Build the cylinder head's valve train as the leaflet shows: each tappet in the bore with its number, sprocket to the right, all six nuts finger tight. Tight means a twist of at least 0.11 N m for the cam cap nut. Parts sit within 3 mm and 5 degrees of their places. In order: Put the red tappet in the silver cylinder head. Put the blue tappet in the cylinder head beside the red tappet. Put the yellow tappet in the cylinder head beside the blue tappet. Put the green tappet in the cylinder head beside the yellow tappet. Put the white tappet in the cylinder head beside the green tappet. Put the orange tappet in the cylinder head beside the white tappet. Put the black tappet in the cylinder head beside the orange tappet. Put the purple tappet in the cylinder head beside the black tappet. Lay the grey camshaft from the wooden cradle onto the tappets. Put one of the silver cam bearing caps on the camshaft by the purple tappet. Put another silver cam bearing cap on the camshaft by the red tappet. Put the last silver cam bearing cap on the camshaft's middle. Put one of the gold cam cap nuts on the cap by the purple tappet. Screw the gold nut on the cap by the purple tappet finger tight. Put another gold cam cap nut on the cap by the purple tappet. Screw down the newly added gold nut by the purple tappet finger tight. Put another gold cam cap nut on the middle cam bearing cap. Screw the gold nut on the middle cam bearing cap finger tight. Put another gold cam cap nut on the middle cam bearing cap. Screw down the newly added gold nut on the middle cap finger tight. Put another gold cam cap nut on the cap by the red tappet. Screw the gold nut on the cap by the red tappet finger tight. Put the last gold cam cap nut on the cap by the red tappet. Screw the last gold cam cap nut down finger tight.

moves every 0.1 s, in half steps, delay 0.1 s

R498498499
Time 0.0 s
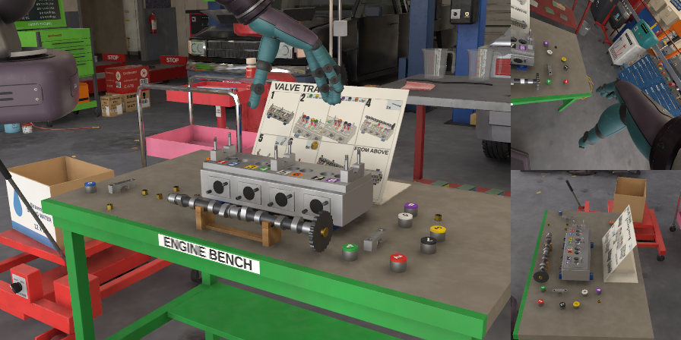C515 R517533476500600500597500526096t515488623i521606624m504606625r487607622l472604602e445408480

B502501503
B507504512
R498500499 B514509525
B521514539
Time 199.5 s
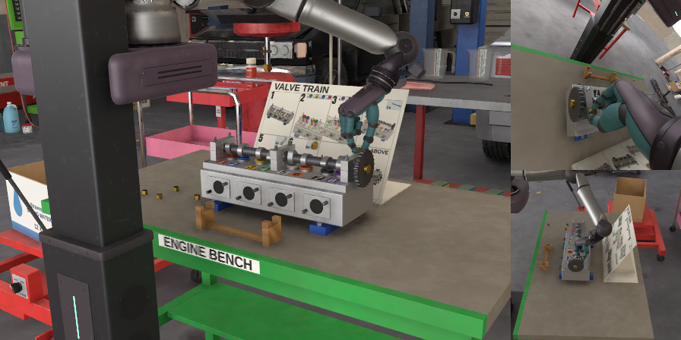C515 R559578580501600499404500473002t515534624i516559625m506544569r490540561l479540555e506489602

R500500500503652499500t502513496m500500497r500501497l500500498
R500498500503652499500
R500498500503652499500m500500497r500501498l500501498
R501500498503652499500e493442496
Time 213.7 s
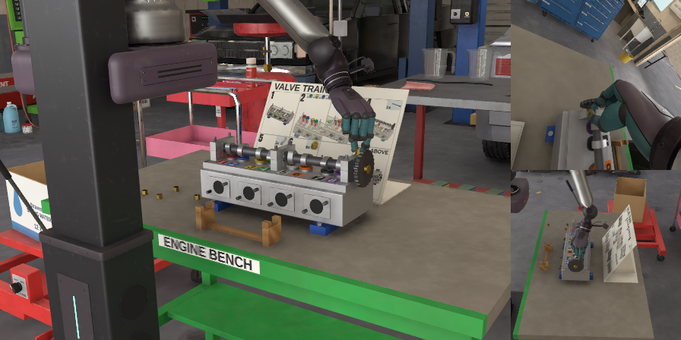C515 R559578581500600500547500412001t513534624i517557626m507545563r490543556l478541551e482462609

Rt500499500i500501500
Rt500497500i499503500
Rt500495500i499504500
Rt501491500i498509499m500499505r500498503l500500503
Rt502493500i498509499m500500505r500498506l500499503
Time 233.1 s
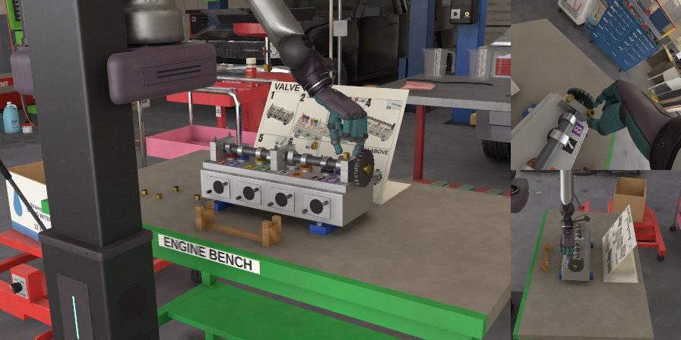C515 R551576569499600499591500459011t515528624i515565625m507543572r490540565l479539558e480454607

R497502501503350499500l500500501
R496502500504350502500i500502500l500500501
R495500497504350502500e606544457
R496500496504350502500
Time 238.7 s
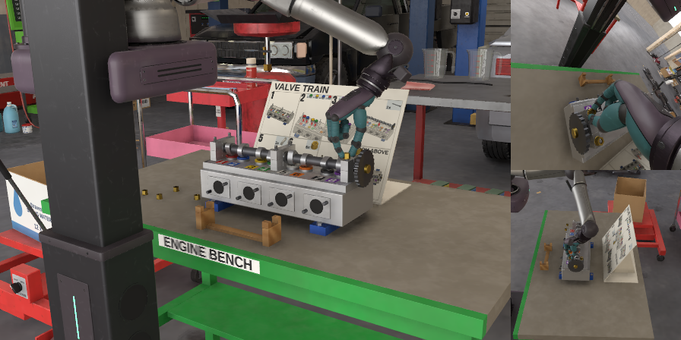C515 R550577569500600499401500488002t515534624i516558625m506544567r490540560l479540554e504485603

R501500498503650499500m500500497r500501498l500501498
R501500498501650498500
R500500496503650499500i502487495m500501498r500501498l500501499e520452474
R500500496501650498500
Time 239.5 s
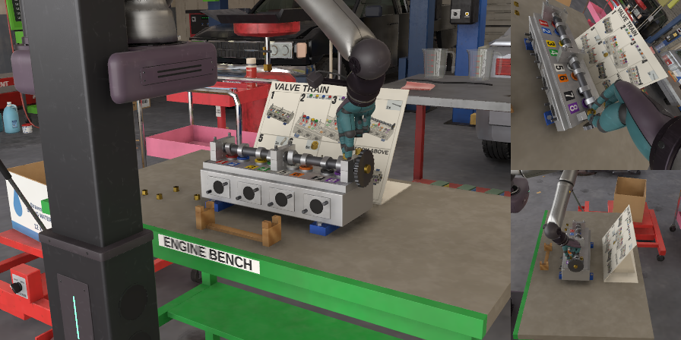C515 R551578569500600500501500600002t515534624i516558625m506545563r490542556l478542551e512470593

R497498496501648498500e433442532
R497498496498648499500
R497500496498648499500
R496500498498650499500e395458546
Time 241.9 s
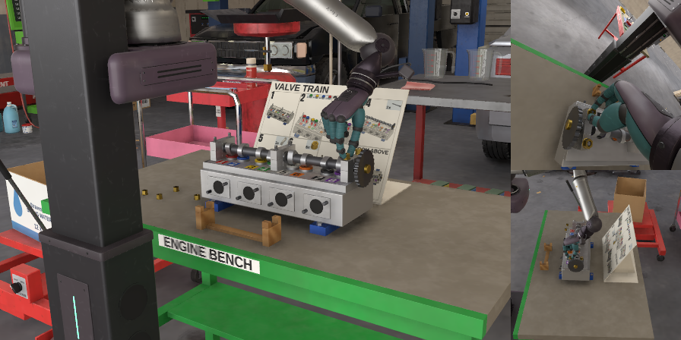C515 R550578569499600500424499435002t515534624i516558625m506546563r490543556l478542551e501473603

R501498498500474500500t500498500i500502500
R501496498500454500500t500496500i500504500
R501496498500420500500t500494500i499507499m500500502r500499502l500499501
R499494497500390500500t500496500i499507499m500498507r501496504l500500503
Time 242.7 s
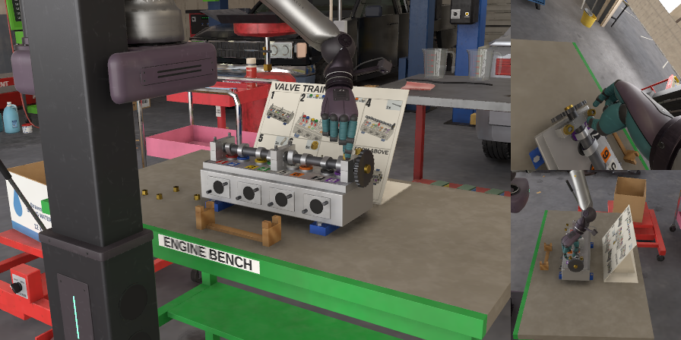C515 R550577569500600501505501400012t515528624i515567625m506544570r490541561l478540556e485467610

R499498497499344497500m500500502l500500502
R498498499498344499500m500499503r500500502
R498498499498344499500m500500502e553448461
R498498499500344500500m500500502r500499501l501500501e584464452
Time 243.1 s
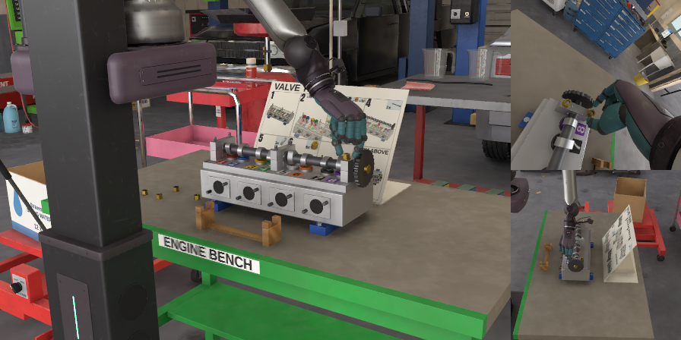C515 R551577568500600499580500440013t515527625i515566625m506543573r490541565l478539559e478457609

R499500502503344499500r500499501
R497502505504344502500e613510447
R495502502504344502500i500503501
R495500497504344502500e611542448
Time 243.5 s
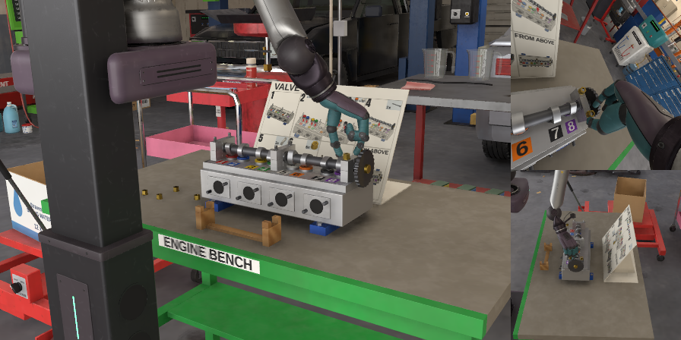C515 R551577569501600498597500525013t515527625i515566625m506544575r490540566l479539560e492454601

R494500495504344502500
R495500493503346504500e581560462
R495500493501346503500i500499500e563562471
R497500492501346503500e551564478
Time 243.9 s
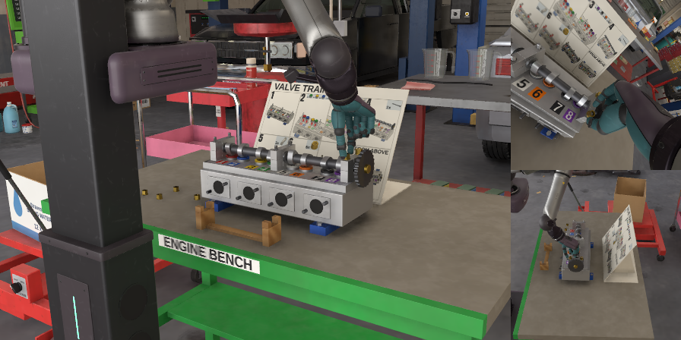C515 R551577570501600500542500591013t515527625i515567626m506544575r490540566l479539560e508461594

R499500493501344503500
R501500494501344503500
R501502494499344502500e505564513
R500502496500344500500
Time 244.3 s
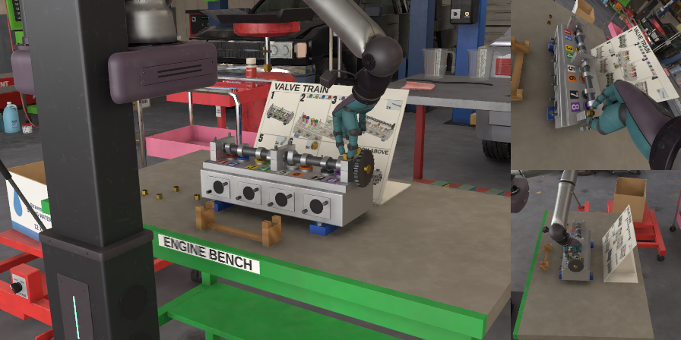C515 R550577569500600500456500590013t515527625i516566626m506544575r490540566l479539560e514470592

R500504496500344500500
R501504498500346500500
R501504498497346501500
R503502499498346499500
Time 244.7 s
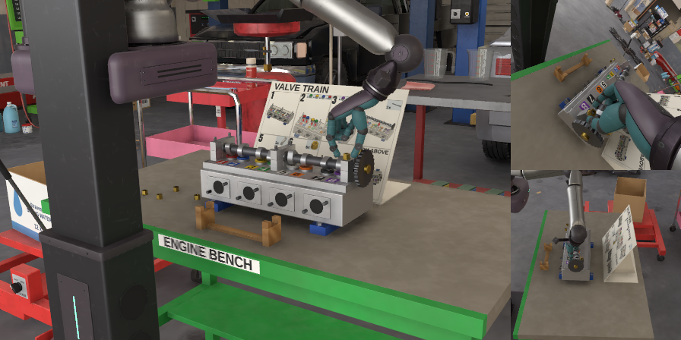C515 R550577569500600501403500523010t516530624i516566626m506544575r490540566l479539560e512479596

R502502501498346499500t499498500
R502500501500352500500
R500500500498370499500
R501498498498396499500e413512544
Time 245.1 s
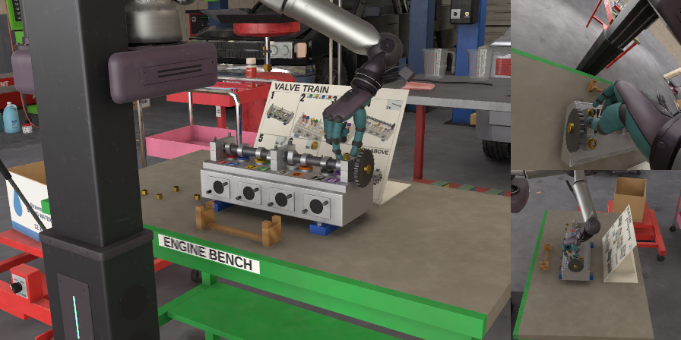C515 R550578569500600501419500441013t515527624i516566626m506544575r490540566l479539560e499483606

R501498498498434499500
R503498499498466499500
hold
hold
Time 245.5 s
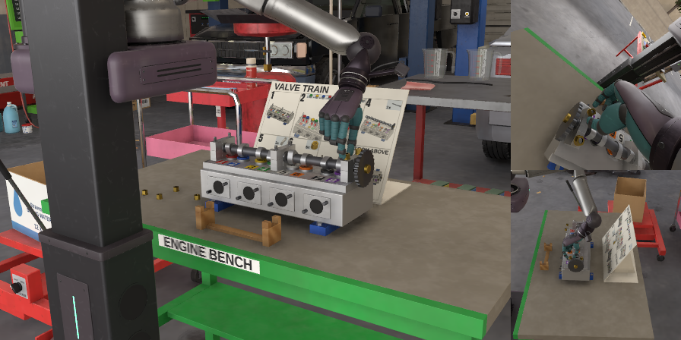C515 R550578569500600500447500415013t515527624i516566626m506544575r490540566l479539560e487484612

hold
R499500497
Rt500505500i500494500
R499500497500504500500
R499500497500506500500t500505500i500493500
R499500497500510500500t500505500i501493500
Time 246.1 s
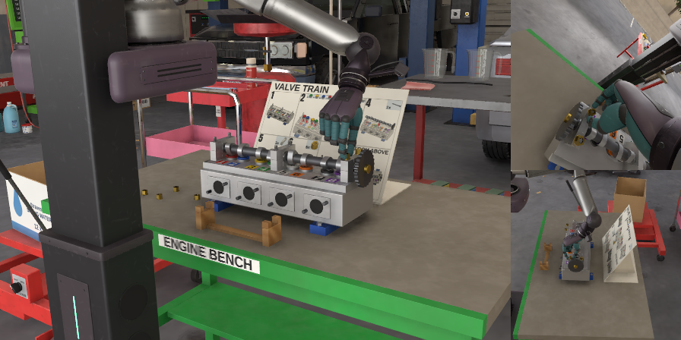C515 R550578569500600499447499415007t515530624i516562626m506544575r490540566l479539560e487484612

R499500497500516500500t500504500i501496500
R501500498500524500500t500501500
R501500498501536498500t500505498i501491497m500500499l500500499
R501500498503550499500t501511496i502486495m500500497r500500497l500500497
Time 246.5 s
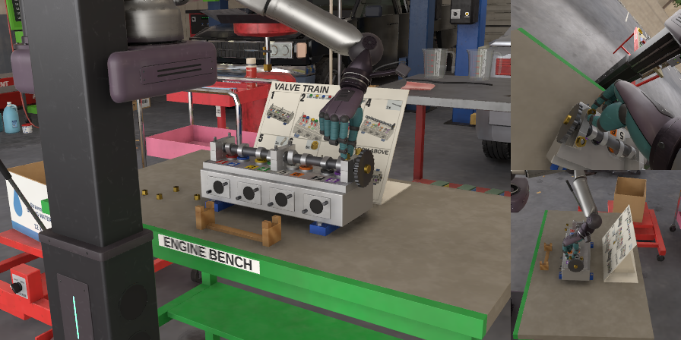C515 R550578569500600499440499420004t515533625i516559627m506544575r490540566l479539560e489485611

R501500498503572499500t502515495i503483493
R501500498502598501500m500500497r500500497
R501498498500620500500i502485494m500500497r500500497l501500498
R501498498500636500500t504514496m500500497l501501498
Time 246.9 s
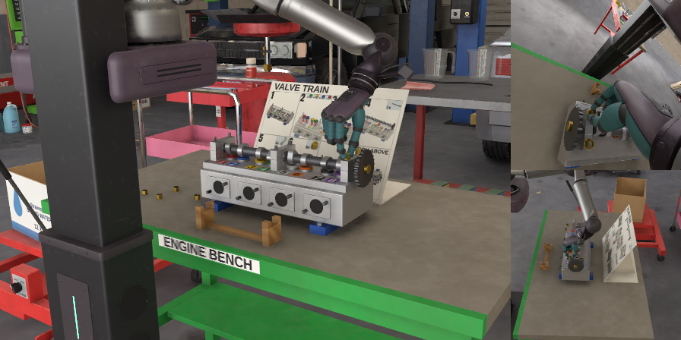C515 R550578569500600500415500447001t513534624i518557626m506544572r490540563l479539557e498484607

R501498498502644501500t505514496m500500497r500500497l501501498
R501498498502646501500m500500497r500500497l500500498
R501498498502648501500
R501498498502648501500m500500497r500501497l500500498
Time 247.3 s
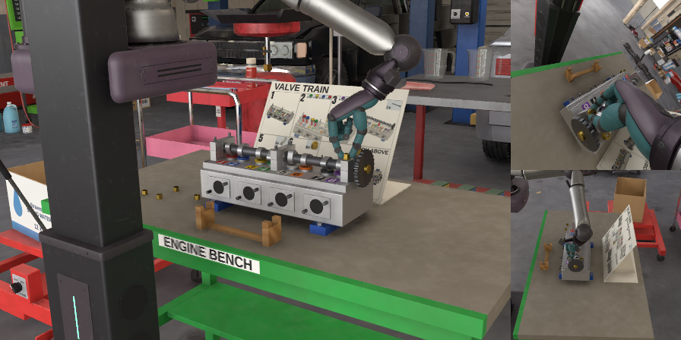C515 R550578569500600499403500522002t514534624i516558626m506544568r491540560l479540554e510481598

R501498498501648498500e521456470
R501498498501648498500m500500497l500501498
R499498497501648498500
R500498496501648498500m500501498r499501499e483444498
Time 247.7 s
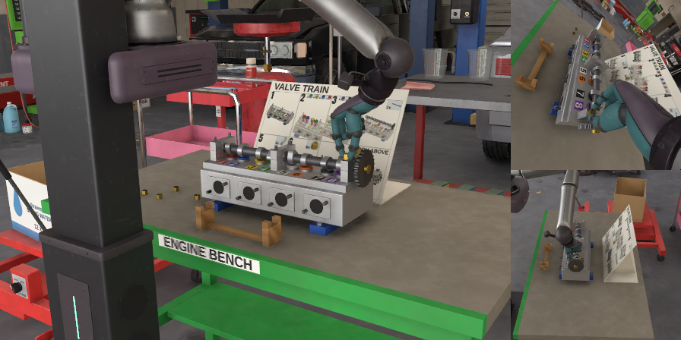C515 R550578569500600500451500587002t515534624i516557626m506544565r491541557l479540552e515473592

R499498497500648500500
R499498497500648500500
R497498496500648500500e442444527
R497498496501646498500t504514495i502486495r500502499l500501499
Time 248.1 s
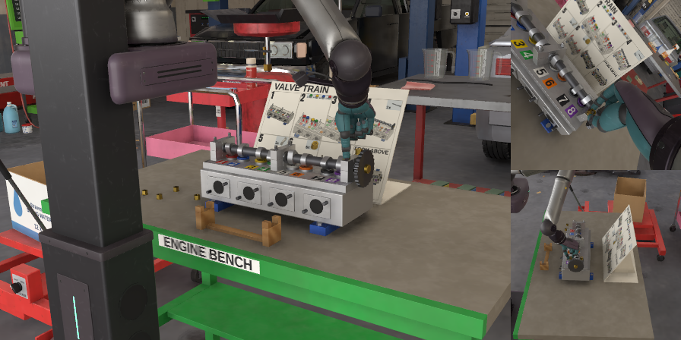C515 R551578569499600500534500594002t515533624i516557626m507545563r490542556l479541551e511464592

R497498496499646497500e413456544
R497498496498646499500
R496498498498648499500e389472552
R496498498500648500500
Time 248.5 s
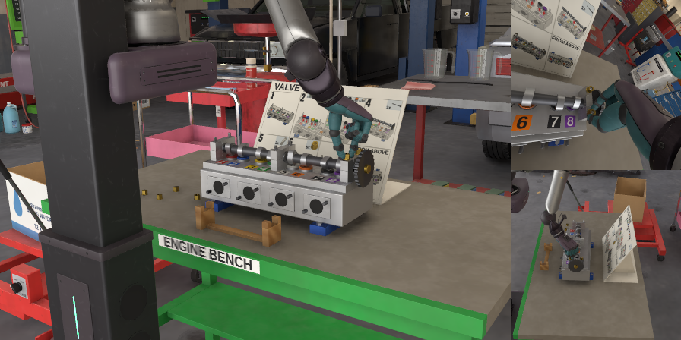C515 R551578569500600500593500538003t517533624i517557626m507545563r490543556l478542551e499456598

R496498500498648499500
R496500500500646500500
R496500503500646500500t501515495i502488495e415560554
R498500504500646500500e453570541
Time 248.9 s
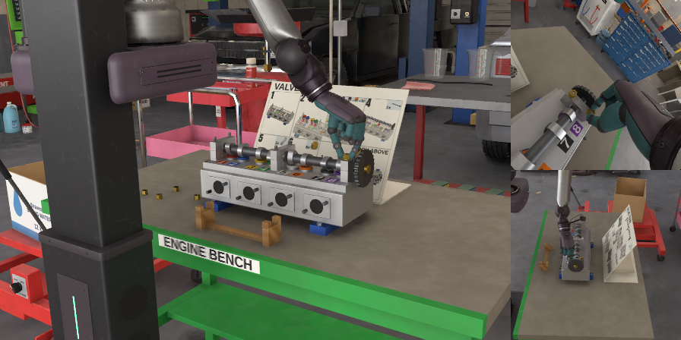C515 R551578568500600500590500455003t518533624i517556625m507545563r490543556l478542551e482455607

R498498504499646502500
R501498503497646501500
R502498501499646502500
R502498501499646502500
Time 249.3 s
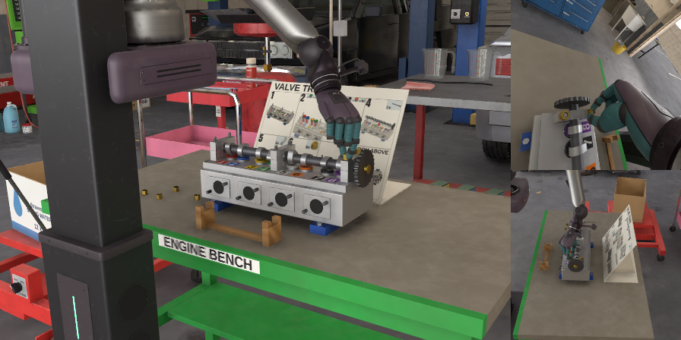C515 R550578568501600501526501404002t517534624i517557625m507545563r490543556l478542551e478466612

R503498499499642502500
R503498499499636502500
R503500499501620503500
R504498497501598503500
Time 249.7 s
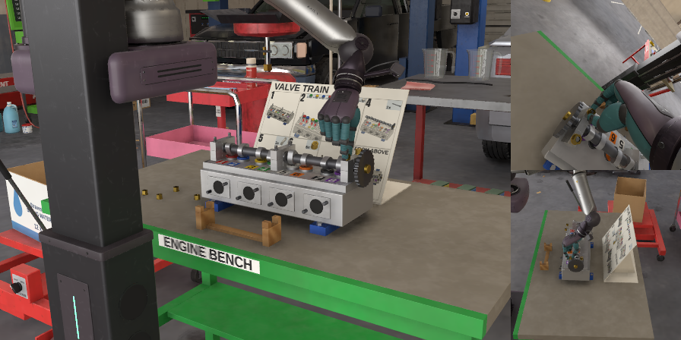C515 R550578569501600500447500415002t516534624i517557625m507545563r490543556l478542551e493473608

R504498497502568501500
R504498497500538500500
hold
hold
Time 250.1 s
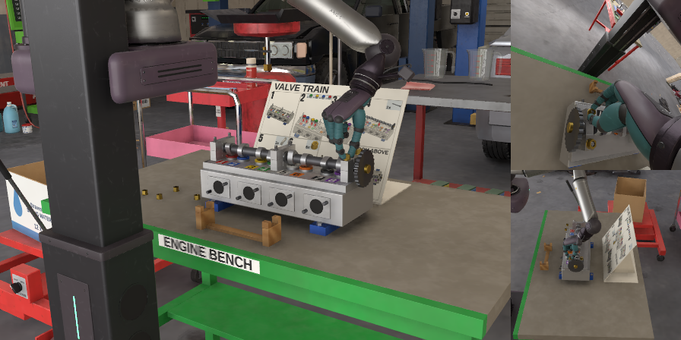C515 R550578569500600500415500448002t516534624i517558626m507545563r490543556l478542551e503474602

hold
hold
R501498498500496500500t501507498i500492498
R501498498500492500500t500499500i500499500
R501498498500476500500t500498500i500502500
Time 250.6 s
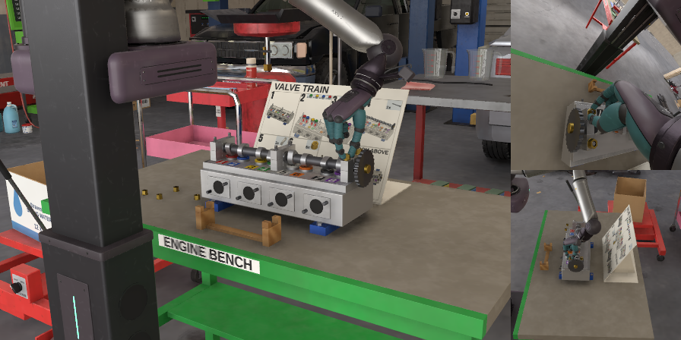C515 R550578569500600499414500449002t515534624i517558626m507545563r490543556l478542551e504474602

R499496497502456501500t500495500i500504499
R499494497502422501500t501493500i500507499m500500502r500499502l500499501
R499494497500392500500t500496500i499507499m500501504r500496504l501498505
R498494499501368498500i499504500m500499504r500499505l500499504
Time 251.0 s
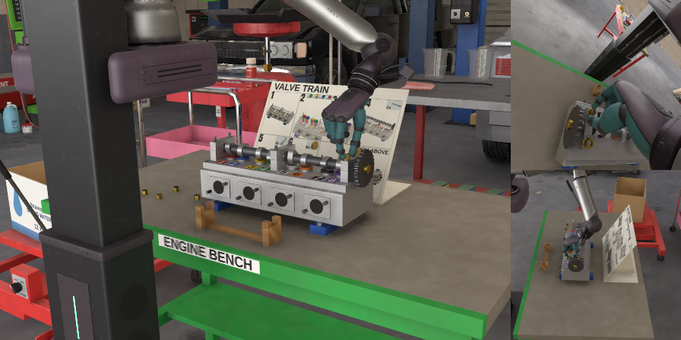C515 R550578569500600500427500432009t515530624i517562625m507545563r490543556l478542551e500473604

R498496499499356497500m500500506r500497505l501498504
R498496499498352499500r500500506l500499504
R498498499498350499500i499499500m500501504l501499504
R498498499498350499500m500500502l500500503
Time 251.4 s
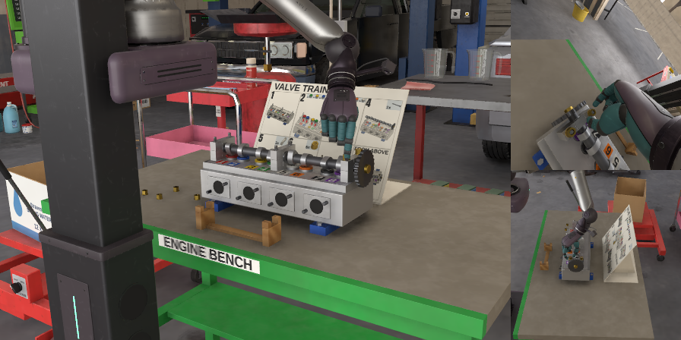C515 R551577569500600501495501400013t515528624i516567625m507545570r490540562l479539556e483468611

R498498499498350499500m500500502r500500502
R499498497498350499500l500500501
R499498497500350500500
R498498499501350498500m500499501e591450442
